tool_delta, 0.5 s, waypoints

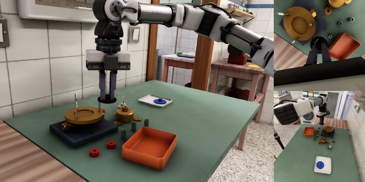R -72 184 567, -1 100 0, 95 1 33, 14. Base. Camera 1183, 2 29 96, 100 -5 0

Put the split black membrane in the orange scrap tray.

R398597566499499500498 B500500500
